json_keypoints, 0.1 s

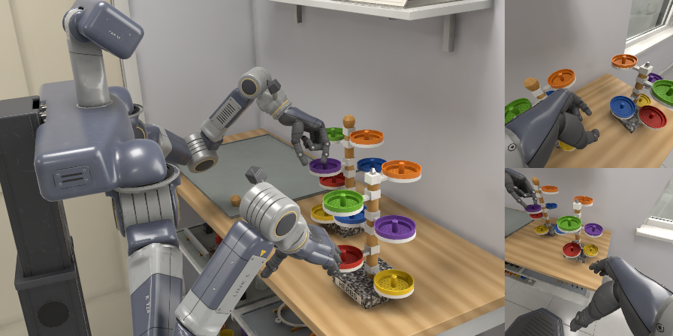R 322 -292 1072, -13 48 -87, 99 12 -8, 96, tips 15 -12 123, 21 106 124, 4 106 125, -13 107 122, -28 104 102. L 520 79 1113, -7 -46 -88, -99 15 0, 17, tips 15 -24 125, 15 -70 126, 6 -44 74, -10 -41 65, -22 -39 59. Base. Camera 0 -1142 1631, 26 89 -37, 95 -31 -7
{"right": {"points": [337.6, -348.8, 1176.4, 264.4, -298.6, 1076.9, 379.1, -284.8, 1067.1], "thumb": [15.0, -12.1, 123.1], "index": [21.1, 105.7, 124.2], "middle": [4.0, 106.3, 125.3], "ring": [-12.5, 106.7, 121.6], "little": [-28.1, 104.4, 102.2]}, "left": {"points": [528.1, 134.1, 1218.8, 501.3, 81.6, 1112.6, 538.3, 75.9, 1112.7], "thumb": [15.1, -24.2, 124.6], "index": [15.4, -69.8, 125.9], "middle": [6.5, -43.5, 73.8], "ring": [-9.9, -40.7, 65.1], "little": [-21.5, -39.3, 59.0]}, "base": [0.0, 0.0, 0.000]}

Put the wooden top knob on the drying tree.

{"right": {"points": [337.5, -348.6, 1176.3, 264.3, -298.4, 1076.9, 379.1, -284.5, 1067.1], "thumb": [14.9, -12.0, 123.1]}, "left": {"points": [508.1, 179.2, 1199.7, 474.7, 130.0, 1093.6, 512.7, 120.1, 1093.5], "thumb": [15.1, -22.4, 124.6], "index": [15.3, -71.1, 125.9], "middle": [6.5, -43.6, 73.9], "ring": [-9.9, -40.0, 65.7], "little": [-21.5, -39.3, 60.0]}}
